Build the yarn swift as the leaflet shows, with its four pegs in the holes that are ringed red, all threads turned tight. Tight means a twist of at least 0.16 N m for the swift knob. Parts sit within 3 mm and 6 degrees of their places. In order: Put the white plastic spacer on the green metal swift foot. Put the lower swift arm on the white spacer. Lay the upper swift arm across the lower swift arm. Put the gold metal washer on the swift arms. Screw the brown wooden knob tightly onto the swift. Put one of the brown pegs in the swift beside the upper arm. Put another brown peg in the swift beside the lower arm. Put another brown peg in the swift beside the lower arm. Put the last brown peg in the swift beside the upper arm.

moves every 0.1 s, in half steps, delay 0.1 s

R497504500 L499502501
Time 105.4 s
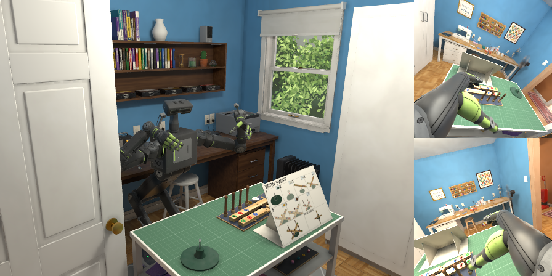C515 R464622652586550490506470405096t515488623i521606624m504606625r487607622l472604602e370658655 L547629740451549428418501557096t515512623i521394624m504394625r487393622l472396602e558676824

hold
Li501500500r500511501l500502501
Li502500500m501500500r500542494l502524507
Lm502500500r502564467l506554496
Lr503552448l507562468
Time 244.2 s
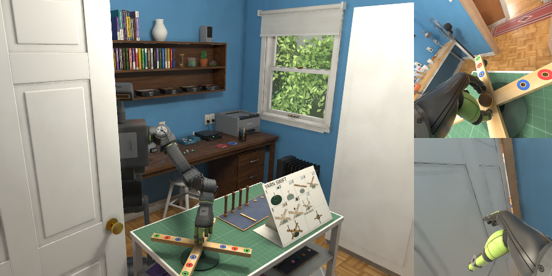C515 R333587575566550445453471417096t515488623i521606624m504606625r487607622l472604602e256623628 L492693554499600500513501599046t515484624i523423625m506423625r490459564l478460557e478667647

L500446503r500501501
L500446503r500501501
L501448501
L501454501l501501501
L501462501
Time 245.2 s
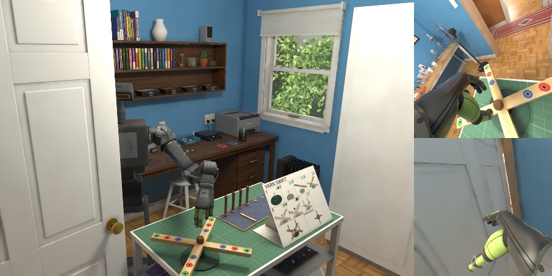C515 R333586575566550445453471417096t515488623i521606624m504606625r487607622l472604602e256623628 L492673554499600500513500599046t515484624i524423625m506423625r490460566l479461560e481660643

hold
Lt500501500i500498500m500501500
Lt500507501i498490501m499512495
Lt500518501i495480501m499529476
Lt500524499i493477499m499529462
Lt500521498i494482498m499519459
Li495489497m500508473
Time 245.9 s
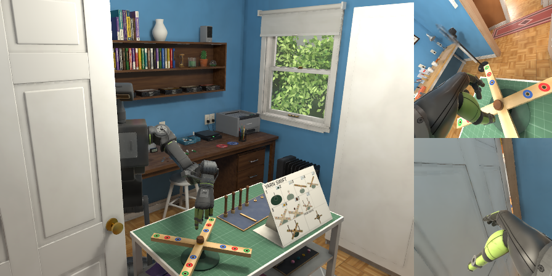C515 R333586575566550445453471417096t515488623i521606624m504606625r487607622l472604602e256623628 L492673554499600500513500599058t515500625i522405627m506449603r490460566l479461560e481660643

Lm501502488
Li498499500m501501495
Lt500498500i498501500
L503502517500502497500t500484501i499511501
L507504535499504493500i500517501
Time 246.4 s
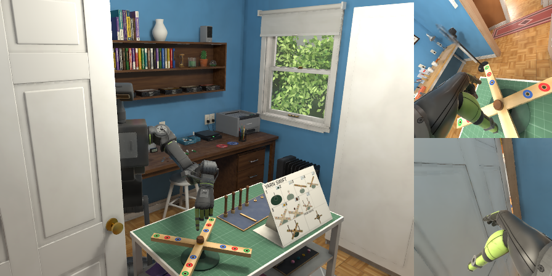C515 R333586575566550445453471417096t515488623i521606624m504606625r487607622l472604602e256623628 L492673554499600500513500599069t515510623i515396624m507457575r490460566l479461560e481660643

L513508564496506487500t500486501i500515501
L519510589493510482500t500488500i500513500
L522512606493512479500t500486500i500513500
L522512611493512479500t501486499i501513500m500500499r500500499l500500499
L522514611493512479500t500496500i500504500m499500500r500499500l500499500
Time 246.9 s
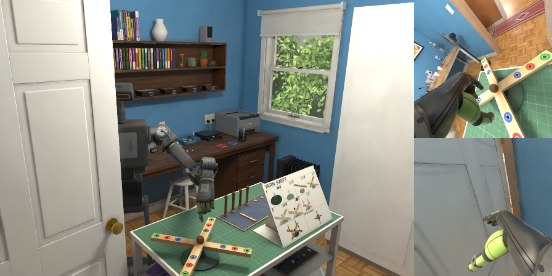C515 R333586575567550445453471417096t515488623i521606624m504606625r487607622l472604602e256623628 L496675571513599495520503598036t515489625i515418625m507457574r490460566l479461560e487668660

L522516611493512479500t500501500i500501500r500500501l500499500
L522514611494514477500t501485498i502517497m500500499r500500499l500500499
L522512611494514477500t500501500i500501500m501500500r500501500l500501500
L522514611493514479500t501487498i501511498m500500499r500500498l500500499e490506622
L522514611493512479500t499507501i498491501m500500501r500500501l500500501e470514619
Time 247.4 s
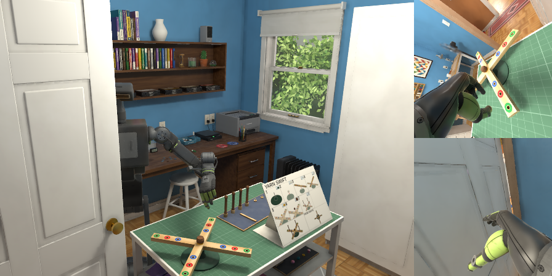C515 R333586575567550445453471417096t515488623i521606624m504606625r487607622l472604602e256623628 L502678601532594485532504595015t516476624i517433624m506457573r490460565l479461559e492673693

L521516610491512477500e453516614
L522516609493512476500r500500501e440516607
L525516611494512477500e429514601
L525514611494512477500i500499500e419510594
L525514606494512477500
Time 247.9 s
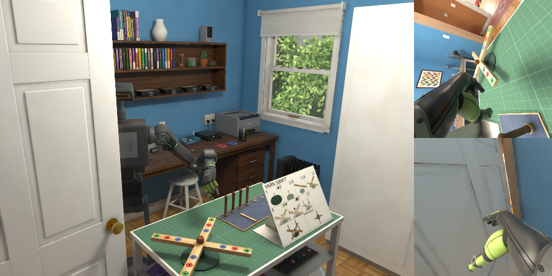C515 R333586575567550445453471417096t515488623i521606624m504606625r487607622l472604602e256623628 L509681630548583473544503590026t515482625i515424625m506457574r490460566l478461560e478678724

L524516596493510479500
L522518566496506484500
L520522528499502493500
L514518503
hold
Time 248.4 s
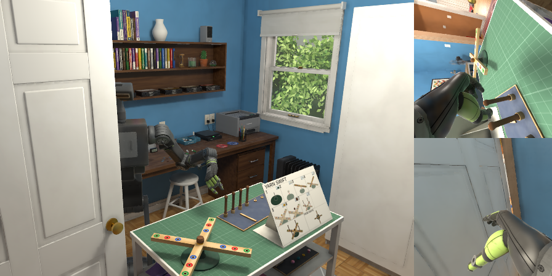C515 R332586576567550445453470417096t515488623i521606624m504606625r487607622l472604602e256623628 L515685649558574465551501586027t515483625i515424625m506457574r490460566l478461560e460679739

hold
hold
hold
hold
L501504499
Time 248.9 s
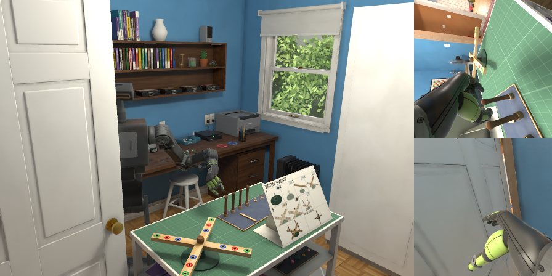C515 R333586576566550445453470417096t515488623i521606624m504606625r487607622l472604602e256623628 L515685649558574466551500586027t515483625i515424625m506457574r490460566l478461560e460679739

L501504496
hold
hold
L501504499t500498500i500501500
L507516487t500495500i500505500
L517528474
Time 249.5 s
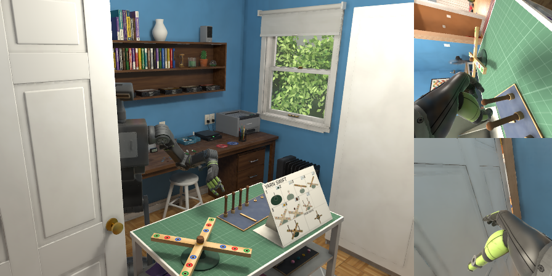C515 R333586576566550445453470417096t515488623i521606624m504606625r487607622l472604602e256623628 L516686648558574466551500586026t515482625i515424625m506457574r490460566l478461560e461679738

L524534470t500499500i500501500
L524534473t501489498i501509499m500500499r500500499l501500499
L520530477t500499500i500501500m500499500r499500500l501500500
L518526484499500499500t501489498i501510498m500500498r500500498l500500499
L514520491t499504501i499497501m500500501r500500501l500500501
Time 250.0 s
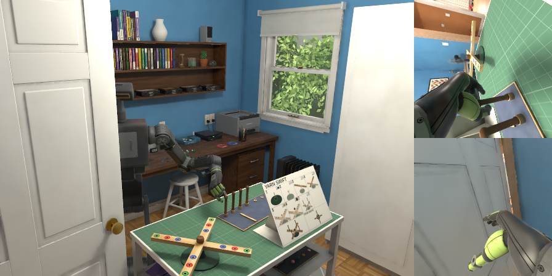C515 R333586575566550445453470417096t515488623i521606624m504606625r487607622l472604602e256623628 L521693642558574466551500586014t515473624i516432625m506457574r490460566l479461559e464681733

L508516494
L506510497i499495501r500500501
Lt500503500
hold
hold
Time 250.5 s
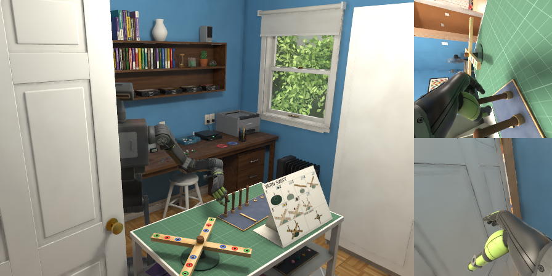C515 R333586575566550445453470417096t515488623i521606624m504606625r487607622l472604602e256623628 L523696640558573465551500586019t515477624i515429625m506457575r490460566l479461560e465681732

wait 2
Lt500494500i500505500
hold
Li500505500
Lt500496500i500505500
Lt500496500i500505500
Lt500496500i500505500
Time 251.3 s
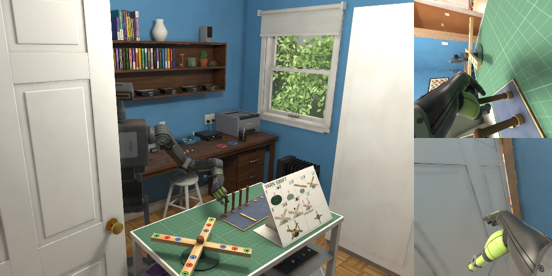C515 R333586575566550445453470417096t515488623i521606624m504606625r487607622l472604602e256623628 L523696640558573465551500586009t515471624i515436626m506457575r490460566l479461560e465681732

Lt500496500i501506500
Lt500496500i501506500
Lt500496500i501506500
Lt500497499i500504499m500500499r500500499l500500499
Lt501492497i501507497m500500497r500500498l500500498
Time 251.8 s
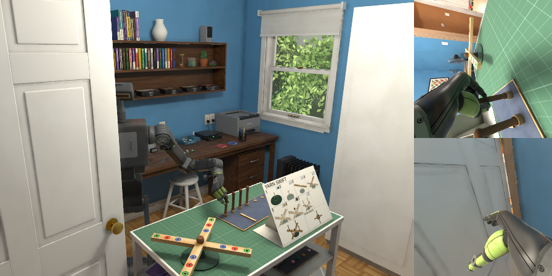C515 R333586575566550445453470417096t515488623i521606624m504606625r487607622l472604602e256623628 L523696640558573465551500586003t515467625i516441626m506457575r490460566l479461560e465681732

Lt501488496i502511495r500500497l501500497
L501490499m500500497r500500497
L500466500t501488496i502511496m500500497r500500497l501499497
L500446494m500500497r500500497
L498438484m500500497r500500497l500500498
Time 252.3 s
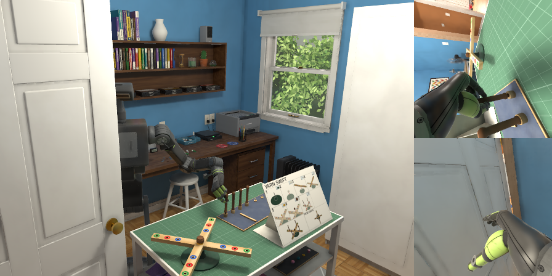C515 R333586575566550445453470417096t515488623i521606624m504606625r487607622l472604602e256623628 L523692640558573465551500586002t515466624i516442625m507456571r490460563l479461557e466680732

L497444460500502500500t501489497m500500497r500500497l500500498
L495460431500504500500e563486450
L492478405500504500500m500500497r500499497l500499498e567486434
L490490393500504500500e566482427
R499504499 L490494390500504500500t501488497m500500497l500499498e560480419
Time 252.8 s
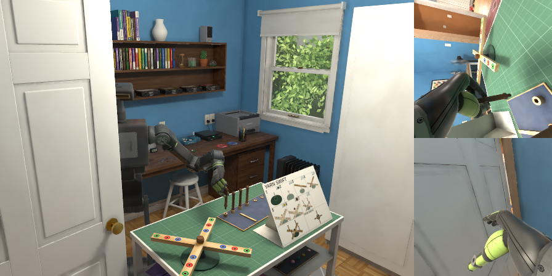C515 R333586575566550445453470417096t515488623i521606624m504606625r487607622l472604602e256623628 L521679623558573464553500585002t515466624i516442625m507456566r490460558l479460553e484676719

L489496388500504500500e553480415
L486496391500504500500t502488496m500499498r500499499e543480410
L483496391500506500500e532484405
L479494390497506500500e520490399
L473496390497506500500r499499499l500499499e506496397
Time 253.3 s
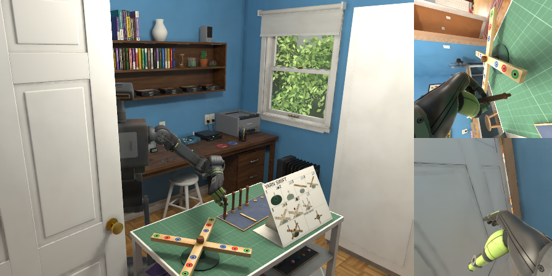C515 R333586575566550445453470417096t515488623i521606624m504606625r487607622l472604602e256623628 L518678594556574463556499583002t515466624i516442625m507455563r490459557l478459552e493672694

L468496393e493498393
L464494394497504500500
L458494394497506500500
L454496396499506501500
L448496399500506500500
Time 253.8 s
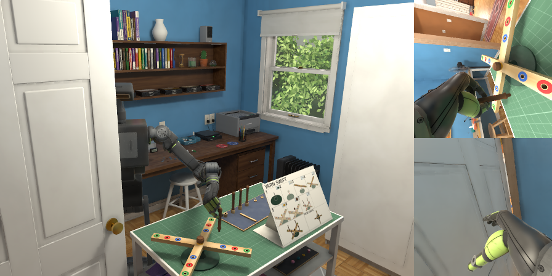C515 R333587575566550445453471417096t515488623i521606624m504606625r487607622l472604602e256623628 L510676565554574460559500581002t515466624i516442625m507455563r490458556l478458551e489670667

L445494402499506499500
L441494403497506500500
L438496403497506500500
L437496404
L435494406499506501500
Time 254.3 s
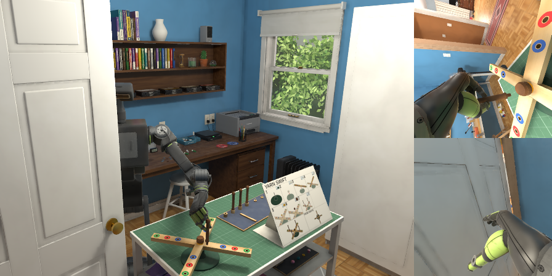C515 R333587575566550445453471417096t515488623i521606624m504606625r487607622l472604602e256623628 L495674538553574458562500578002t515466624i516442625m507455563r490458556l478458551e478664643

L440494413499506501500
L448496424499504499500
L461504445499504499500
L477514472
L491518492
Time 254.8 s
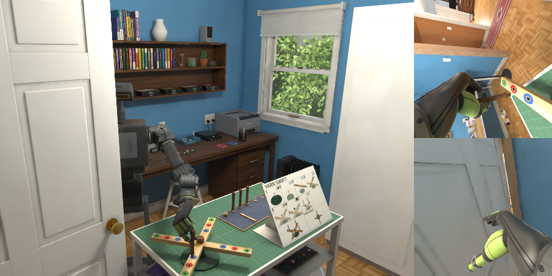C515 R332587575566550445453471417096t515488623i521606624m504606625r487607622l472604602e256623628 L483673518552574457565500576002t515466624i516442625m507455563r490458556l478458551e467654629

L497512500
L500506503
hold
hold
hold
hold
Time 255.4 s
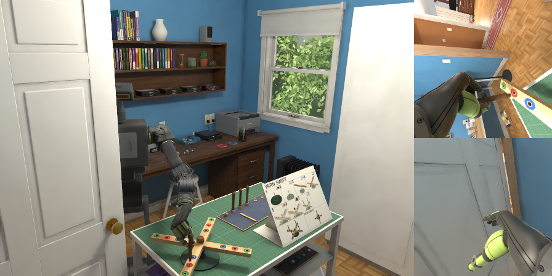C515 R332587575567550445453471417096t515488623i521606624m504606625r487607622l472604602e256623628 L482675517551574456565500576002t515466624i516442625m507455563r490458556l478458551e466654629

L501500504
hold
hold
L501502504
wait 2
L499508501
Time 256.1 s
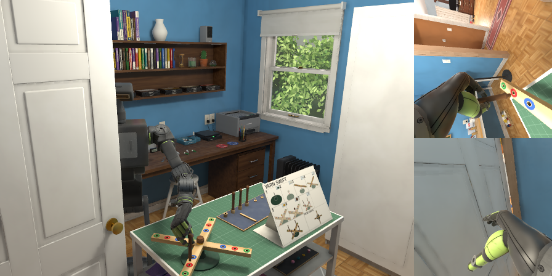C515 R332587575566550445453471417096t515488623i521606624m504606625r487607622l472604602e256623628 L482675518551574456565500576002t515466624i516442625m507455563r490458556l478458551e467655629

L499514501
L499516501
L500510500
hold
hold
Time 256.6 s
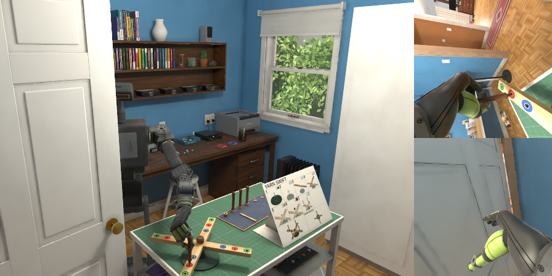C515 R332587575566550445453471417096t515488623i521606624m504606625r487607622l472604602e256623628 L482678517551574456565500576002t515466624i516442625m507455563r490458556l478458551e466655629

hold
L501502504
hold
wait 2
L500504503
L500506503
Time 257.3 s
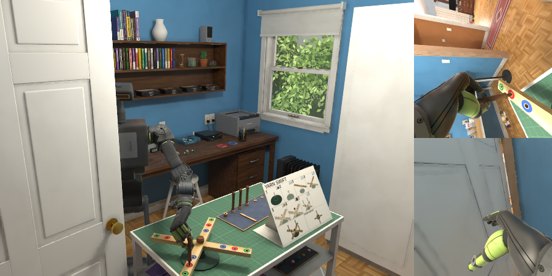C515 R332587575566550445453471417096t515488623i521606624m504606625r487607622l472604602e256623628 L482678517551574456565500576002t515466624i516442625m507455563r490458556l478458551e466655629

L501508499
L503508497
L501508499
L500508503
L501508504
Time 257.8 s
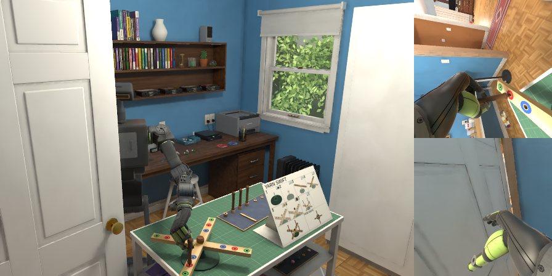C515 R332587575566550445453471417096t515488623i521606624m504606625r487607622l472604602e256623628 L481680517551574456565500576002t515466624i516442625m507455563r490458556l478458551e465655629

L501506504
hold
hold
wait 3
L501508504
L501514504t503488497r500499500
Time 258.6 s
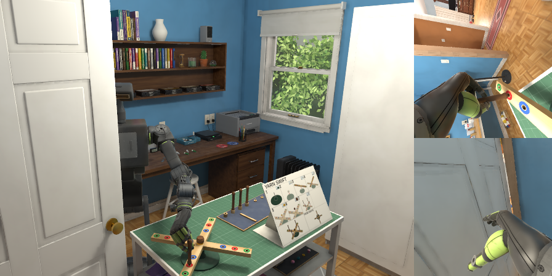C515 R332587575566550445453471417096t515488623i521606624m504606625r487607622l472604602e256623628 L481681517551574456565500576002t515466624i516442625m507455563r490458556l478458551e465656629

L503514503
L501510501
L500506503
L500504503
hold
